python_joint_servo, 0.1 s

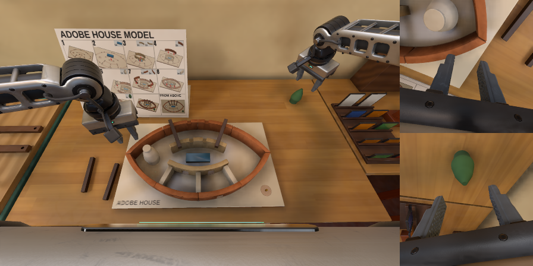R joints 86 40 -108 56 -102 67 -98, 596 -409 105, 18 -30 -94, 86 51 0, 62. L joints 76 59 -94 124 -105 81 -98, 349 215 111, 1 0 -100, -27 96 0, 34. Torso joints 458. Base. Head 0 58. Camera 109 0 517, 53 0 -85, 0 -100 0
right.servo_j([1.503, 0.700, -1.885, 0.980, -1.780, 1.168, -1.710])
right.gripper.move(0.062)
left.servo_j([1.330, 1.030, -1.642, 2.159, -1.834, 1.406, -1.709])
left.gripper.move(0.034)
torso.move(0.458)
base.move(0.000, 0.000, 0.000)
head.move(0.001, 1.012)

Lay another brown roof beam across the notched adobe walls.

right.servo_j([1.501, 0.700, -1.886, 0.979, -1.781, 1.167, -1.710])
left.servo_j([1.297, 1.217, -1.669, 2.188, -1.860, 1.346, -1.915])
